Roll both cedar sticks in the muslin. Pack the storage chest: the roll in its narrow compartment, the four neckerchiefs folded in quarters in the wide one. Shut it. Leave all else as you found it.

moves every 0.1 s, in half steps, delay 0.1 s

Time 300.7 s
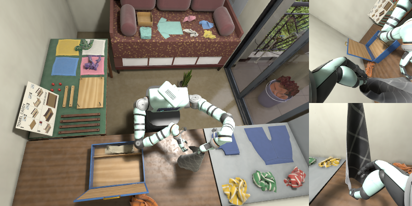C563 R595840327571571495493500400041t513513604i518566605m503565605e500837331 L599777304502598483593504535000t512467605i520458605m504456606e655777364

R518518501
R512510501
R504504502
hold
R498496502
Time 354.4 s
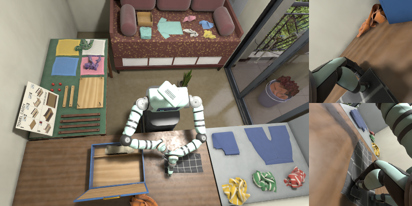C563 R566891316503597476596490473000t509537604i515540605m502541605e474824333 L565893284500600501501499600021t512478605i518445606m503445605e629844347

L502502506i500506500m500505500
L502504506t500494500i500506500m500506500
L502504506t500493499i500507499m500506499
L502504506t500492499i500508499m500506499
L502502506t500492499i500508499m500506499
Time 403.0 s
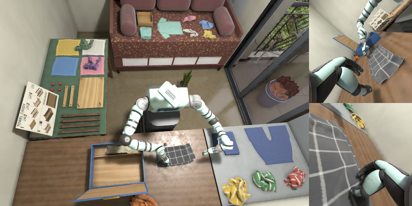C563 R558892306500600499565499424031t513517605i518561605m503561605e473820333 L642866320468594488588534534040t513487605i518434605m503435606e671865395

R498504502500500500500
hold
hold
R498498502
R498500502
R498500502
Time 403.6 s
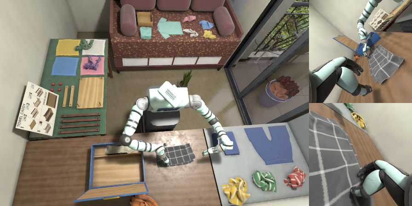C563 R558893306500600499565499424031t513517605i518561605m503561605e473822333 L642866320468594488588534534040t513487605i518434605m503435606e671865395

R498500502
R498502502
Rt500501500
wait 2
Rm501500500
R492502500
R488502497
R484502497
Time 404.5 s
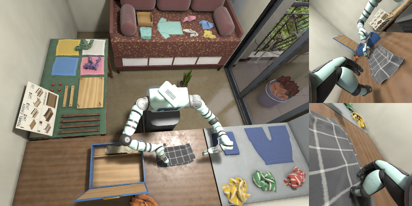C563 R557893305500600499565499424030t514518605i518561605m504561605e473822333 L642866320468594488588534534040t513487605i518434605m503435606e671865394

R482502497
R482502497t498499500i500499500
R484500497m499500500
R486500497
R490502499
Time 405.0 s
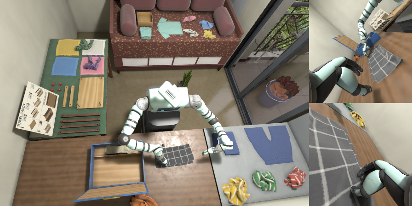C563 R553893304501600499565499424029t513519605i518561605m504561605e470821334 L642866320468594488588534534040t513487605i518434605m503435606e671865394

hold
hold
R498486502
R502470504i499499500
R515458515500508500500i500499500m500499500
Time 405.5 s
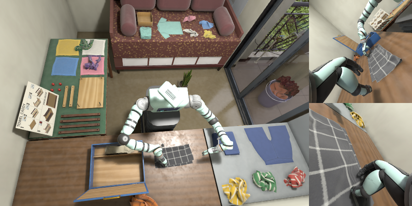C563 R553891304500600500565499424030t512518605i518560605m503561605e469819334 L642866319468594488588534534040t513487605i518434605m503435606e671865394

R533454528498514500500t500501500
R546460537498518500500t501501500
R554464543498522498500
R556466545498522498500
R554468545498522500500e575480484
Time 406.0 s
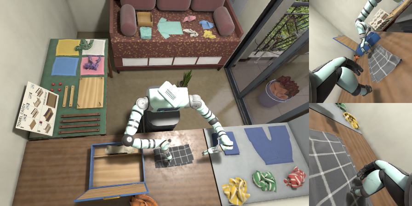C563 R566880314501600498550498414028t513519605i518559605m503560605e481816330 L642866320468594488588534534040t513487605i518434605m503435606e671865394

R554470543498522500500
R556472543500522500500
R556478545500520500500
R558486545500516500500
R558496545500514500500
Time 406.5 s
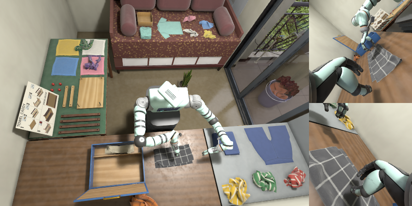C563 R582875325501600497533497406028t513519605i518559605m503560605e505810329 L642866320468594488588534534040t513487605i518434605m503435606e671865395

R560502547500512500500
R560502547500512500500
R558502545502512498500
R548502537502510498500
R536502530500508500500
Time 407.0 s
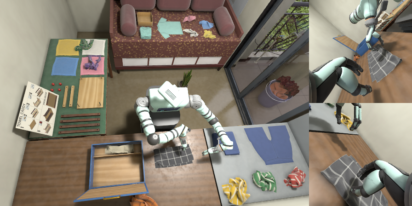C563 R597876336500600498522498403028t513519605i518559605m503560605e523810333 L642866320468594488588534534040t513487605i518434605m503435606e671865394

R525500521
R515498515500502498500
R506496508500502498500
hold
hold
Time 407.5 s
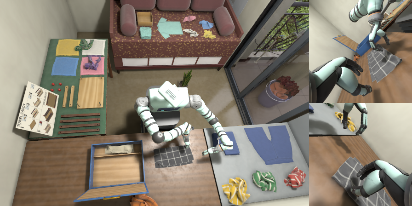C563 R602877340500600498519498402028t513519605i518559605m503560605e532810336 L642866320468594488588534534040t513487605i518434605m503435606e671865394

hold
L498496502e524476509
Le549444523
Le555428525
Le551420523
R498498502 Le543416516
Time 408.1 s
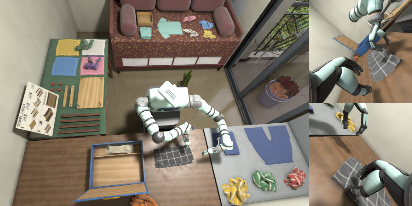C563 R602877340500600498519498402028t513519605i518559605m503560605e532809336 L641866320468594488588534533040t513487605i518434605m503435606e679855399

Le536412510
Le526416503
Le516428497
Le508458496
hold
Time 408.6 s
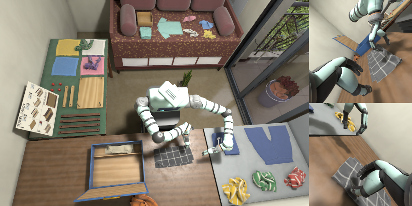C563 R602877340500600498519498402028t513519605i518559605m503560605e532810336 L641866320468594488588534534040t513487605i518434605m503435606e689831402

hold
hold
hold
R504504504 L496504504498500504500t500497500m500501500
R512510505 L492514504498500508500t500493499i500503500m500503499
R520518507500498500500 L490522503495498510500t500498500i500501501m500501500e490548503
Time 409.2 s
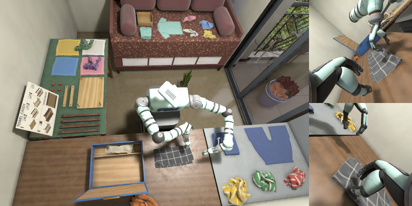C563 R603877341500600498519498402028t513519605i518559605m503560605e533810336 L641867320467594487587535533040t513486605i518434605m503435606e689831402

R526524509 L486530505495498512500t500501500i500502500e486566507
R526526509500498500500 L484532505495500514500e482568507
R524528509 L484532505493500514500i500501500
R516530505 L480532505493498514500
R508532502 L478532507495498512500
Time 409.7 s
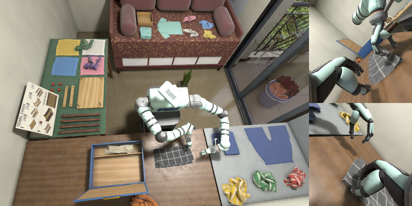C563 R610885342500600499520499402028t513519605i518559605m503560605e539816340 L638875320456588483582547532036t513485605i518436605m503436606e685846405

R504526500 L480526505495500510500
R502520500 L482518503496500508500
R500514500 L486512503498498506500
R500510500e496524500 L492508504
L494502504500500502500
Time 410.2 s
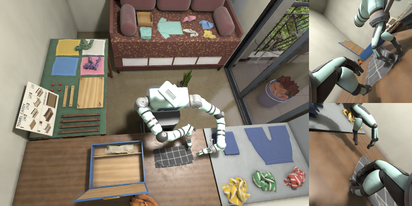C563 R612892342500600499520499402028t513519605i518559605m503560605e541824341 L633883321448583479577556531037t513485605i518436605m503436606e682855407

hold
hold
hold
R498498502
R498500502
R498500502
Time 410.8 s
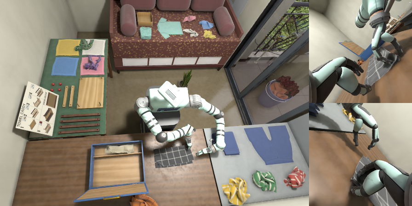C563 R612893342500600499520499402028t513519605i518559605m503560605e540824341 L632883321448583479577556531037t513485605i518436605m503436606e681855407

R498500502
R498500502
R498500502i500501500
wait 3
R498500502
hold
hold
R498502502
hold
Rt500499500
hold
Rm501501501
Rt500504500i500496500m500496500
R498500500t500505500m500495500
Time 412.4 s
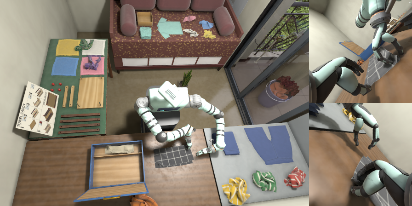C563 R612894342500600498520498402028t513519604i518559605m504560605e541825341 L632883321448583479577556531037t513485605i518436605m503436606e681855407

Ri500495500m500495500
R498500500t500505500i500495500m500495500
R498500500t500504500i500496500m500495500
R498500498t500504500i500495500m500495500
Rt500504500i500495500m500495500
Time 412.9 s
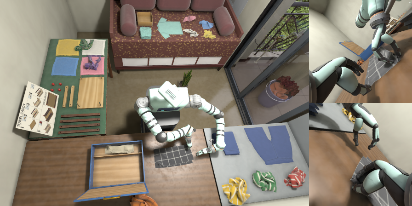C563 R612893341500600498520498402015t513526605i518553605m503552605e540825341 L632883321448583479577556531037t513485605i518436605m503436606e682855407

R498500500t500505500i500495500m500495500
R498502500t500505500i500495500m500495500
R498502500t500506500i500495500m500495500
R498500500t500507499i500494500m500495500
R498500498t500509499i500494500m500494500
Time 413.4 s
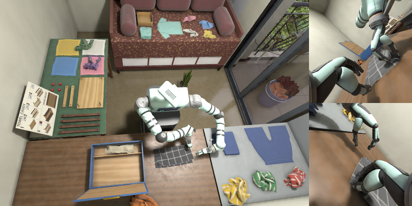C563 R612893341500600498520498402005t513528606i518546606m503545606e540825341 L632883321448583479577556531037t513485605i518436605m503436606e681855407

R500502498t499504499i500493499m500494500
Rt499505498
Rt500512496i499493497m500497498
Rt501519494i498490496m501496497
R498500500t502523492i498488495m501495497
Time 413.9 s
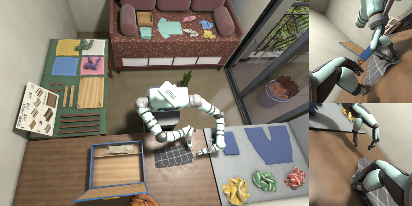C563 R612893340500600499520499402000t512531605i518541605m503540605e540825341 L632883321448583479577556531037t513485605i518436605m503436606e681856407

hold
hold
R496492500496498498500
R496482500492498498500
R496470498488498497500
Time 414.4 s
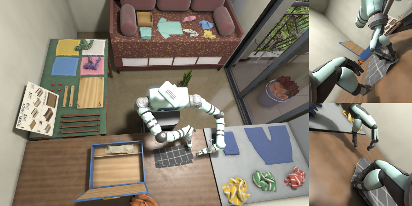C563 R612892340501600496521496402000t512532605i517541605m504541605e540824341 L632883321448583479577556531037t513485605i518436605m503436606e682855407

R496462496486498497500
R496460494486498497500
R496460492486498497500
R499460488488498495500
R499462488488498495500
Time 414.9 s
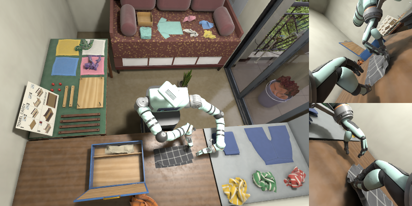C563 R612882337504599484523483404000t512532605i517541605m504541605e539817340 L632883321448583479577556531037t513485605i518436605m503436606e682855407

R497468490490498497500
R496476494492500500500
R496480496494500500500
R498486498496500500500
hold
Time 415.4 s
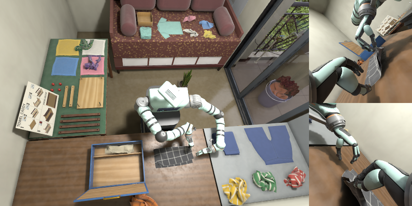C563 R612876334506597477523476406000t512532605i517541605m504541605e538814339 L632883321448583479577556531037t513485605i518436605m503436606e682855407

R498496500
hold
hold
L496498504504496502500t500503500i500497500m500498500
L492500508508492504500t500504500i500496500m500496500e494512508
L489502509512486507500e491518516
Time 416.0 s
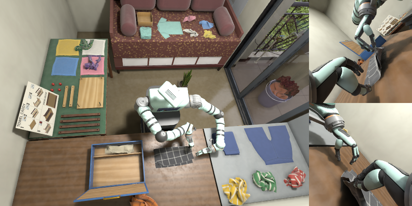C563 R612876334506597477523476406000t512532605i517541605m504541605e538813339 L632883321447582480575556534039t513486605i518435605m503435606e682855407

L487504511518482509500e495514518
L485504511519480511500
L485504511519480511500
L485504511518480509500
L483504513518480509500
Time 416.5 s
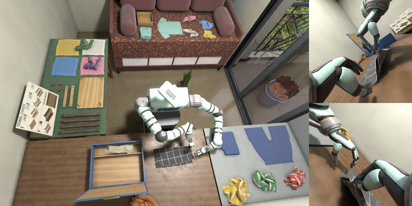C563 R612876334506597477523476406000t512532605i517541605m504541605e538813339 L628885324443580484561555558044t513489605i518433605m503432606e681857414

L485506513519480511500
L485506511519482511500
L485504511518482509500
L483504511518482509500
L477506511512486507500
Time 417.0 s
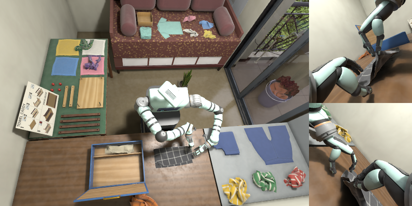C563 R612876334506597477523476406000t512532605i517541605m504541605e538813339 L625888327438578487545548575044t513489605i518432605m503432606e683856418

L470508506506492504500
L466506504
L464504502
L462502498
L462498496e500494472
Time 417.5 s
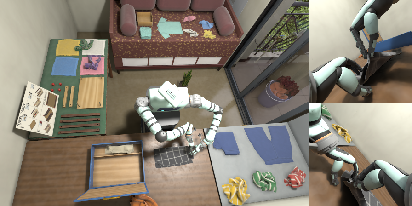C563 R612876334506597477523476406000t512532605i517541605m504541605e538813339 L616890328436576488539546580044t513489605i518432605m503432606e683856417

L469496488e500494470
L479496481e496502470
L489496473e492508469
L500496466e490510469
L504496464e490512469
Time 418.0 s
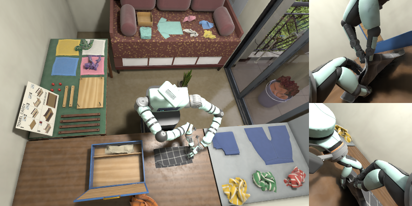C563 R612876334506597477523476406000t512532605i517541605m504541605e539813340 L611890322436576488540546579044t513489605i518432605m503432606e682855409

L504494466e488510471
L502494472e489508475
L501494478e491506479
L501496484e493506486
R498496502 L501496490e495504490
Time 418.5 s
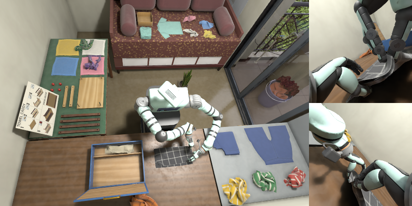C563 R612876334506597477523476406000t512532605i517541605m504541605e539813340 L612890314436576488540546579044t513489605i518432605m503432606e679857403

Le496504494
hold
hold
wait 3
L500496496t500497500i500502500m500502500
L500494492t500494500i500505500m500505500
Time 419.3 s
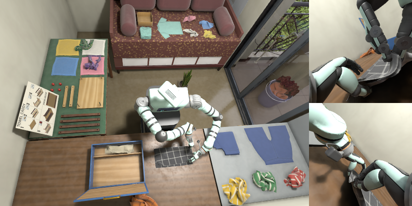C563 R612876334506597477523476406000t512532605i517541605m504541605e539813340 L612890313436576488540546579044t513489605i518432605m503432606e679857402

L500494492i500505500m500506500
L500496494t500495500i500505500m500506500
L500496494t500496500i500505500m500506500
L500496494t500496500i500505500m500506500
L500498498t500496500i500505500m500506500
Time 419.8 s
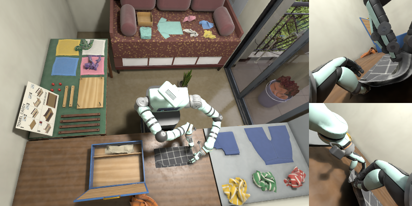C563 R612876334506597477523476406000t512532605i517541605m504541605e539813340 L613889310436576488540546580030t513482605i518439605m503440606e678858400

L500498504t500496500i500506500m500506500
L502498506t500495500i500506500m500506500
L502500506t500495500i500506500m500506500
L500500506t500495500i500506500m500506500
L500500506t500495500i500506500m500506500
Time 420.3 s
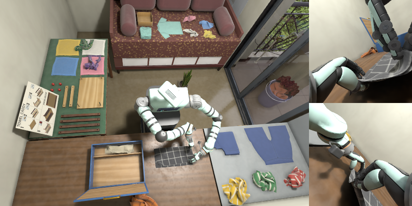C563 R612876334506597477523476406000t512532605i517541605m504541605e539813340 L614890311436576488540546579014t513475605i518449606m503450606e678858401

L502500508t499495500i500506500m500506500
Lt499495500i500506500m500506500
L500498506t500495500i500507499m500506499
L500500506t500494500i500507498m500506499
L500498504t500494499i500506498
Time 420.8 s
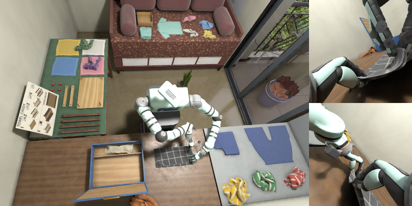C563 R612876334506597477523476406000t512532605i517541605m504541605e539813340 L614891312436576488540546579000t513469605i518457606m503458606e678859402

Lt500492499
Lt501490497i499505498m501503498
Lt502484494i498509496m501506497
Lt503479491i498513494m501508496
hold
Lt503479492
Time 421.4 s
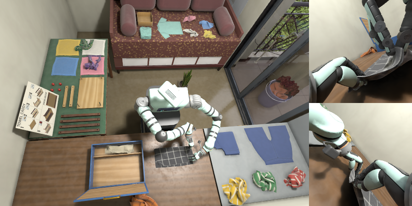C563 R612876334506597477523476406000t512532605i517541605m504541605e539813340 L614891312436576488540546579000t511469605i516458605m502461606e678859402

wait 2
R494494504500498496500 L492486500500502496500
R488490503502498494500 L488472499501506490500
R480488503506498494500 L482458497501508486500
R478486505508496492500 L478450493503510482500
R476484505508496492500 L476446493503512482500
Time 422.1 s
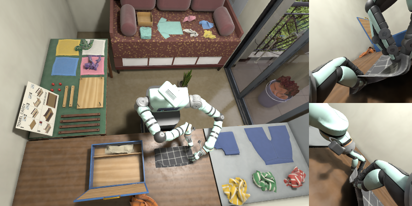C563 R610875334509597479524478405000t512532605i517541605m504541605e535813338 L612886312441580490545543578000t511469605i515458605m502461606e681852398

R474484505508496492500 L474446495501512482500
R470486502508496492500 L470452494501512480500
R464486502509496490500 L462460494503512480500
R454486499509496490500 L454466493503512482500
R448486495508496492500 L450472491501512480500
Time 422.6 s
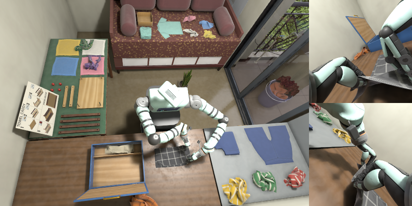C563 R602871335518598487526483405000t512532605i517541605m504541605e523812332 L605874310456590498561532573000t511469605i515458605m502461606e682839386

R446486495508496492500e435494486 L446474493501512480500
R446486495508496492500 L446476493501512480500
R446486497508496492500 L444478493501512480500
R446488495509496490500 L444478493501514480500
R446494495508496492500 L444484493503512482500
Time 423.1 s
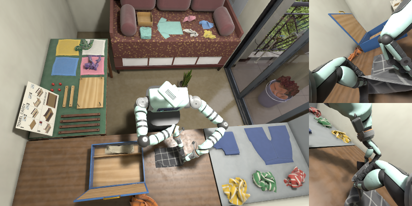C563 R587867333527596496529488405000t512532605i517541605m504541606e499811328 L590868307475597504574516565000t511469605i515458605m502461606e672831368

R446500497508496492500 L444492493503512482500
R448508497508496492500 L446502495501512484500
R448514495508496494500 L448510495501510484500
R448518495508496494500 L448514495501510484500
R448520497506496492500e429516520 L448516493503510486500
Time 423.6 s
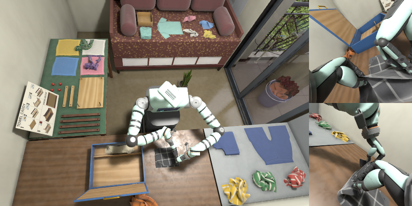C563 R574869331534594504531493405000t512532605i517542605m504541606e482814330 L578869306491599507582504557000t511469605i515458605m502461606e661829358

R450520497506498492500 L448516493503510486500
R450522495508498494500 L448518495501510484500
R452526497508496494500 L452522495501508486500
R456528498506496494500 L454524495501508486500
R460534498506496494500 L458530496501508488500
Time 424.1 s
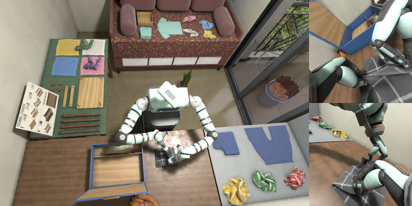C563 R559876329540591511533497406000t512532605i517542605m504541606e460819339 L563876304507599509586489549000t511469605i515458605m502461606e643829347

R462538498506496494500 L462534496501508488500
R470534498506498496500 L468530496501508490500
R478526501504498498500 L476522497500506494500
R486518501502498498500 L484514499500504496500
R492512502502500498500 L490510499
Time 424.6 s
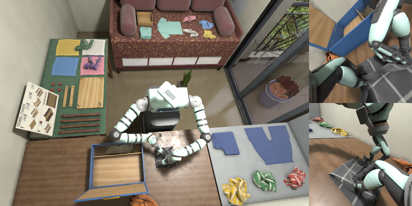C563 R551884328544589516536499407000t512532605i517542605m504542606e452823345 L555884303517598509588480543000t512469605i515458605m502461606e631832344

R496506504 L496504500500502498500
hold
hold
hold
R504502502502500500500 L498500502
R504504502502500496500 L492502502502500500500
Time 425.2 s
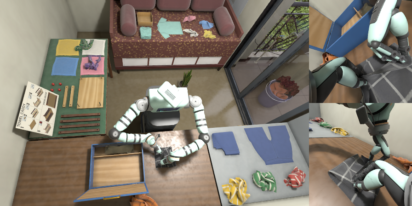C563 R549885328545588516535499406000t512532605i517542605m504542606e451824345 L554885303519598509588479543000t512469605i515458605m502461606e630832344

R502506502502498494500 L488504501502502498500
R502508502504498492500 L482508503502504496500
R504508502504500492500 L480510505502504496500
R504508500502500492500 L482508505502502496500
R504508500502500492500 L486506503502502496500
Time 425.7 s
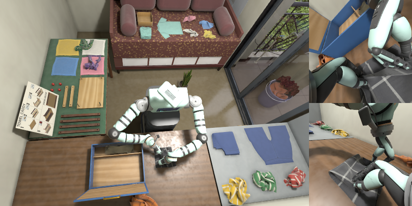C563 R550887328549585519536500407000t512532605i517541605m504541606e450826347 L550887303522597510588476541000t512469605i515458605m502461606e625833343

R504506502502500494500 L488506505502502498500
R504502502502500496500 L492504504
R504502500 L494500504502502500500
hold
R502500502
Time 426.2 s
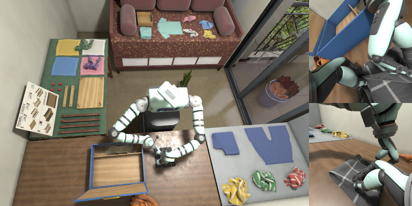C563 R550889328554582520536500407000t512532605i517541605m504541606e449828348 L547889304525596510588473539000t512469605i515458605m502461606e621833343

L500498502
hold
hold
R503500512 L499498510
R503498520e500502500 L499498516
R501498516e502500500 L499496512
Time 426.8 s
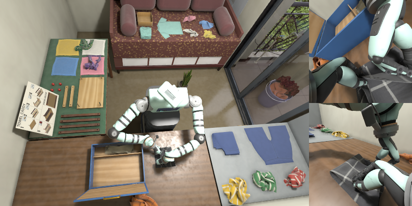C563 R550889329554582520536500407000t512532605i517541605m504541606e448829348 L547889305525596510588473539000t512469605i515458605m502461606e621833343

Re502500498 L500496506
hold
hold
hold
R502498502 L502496502500500500500
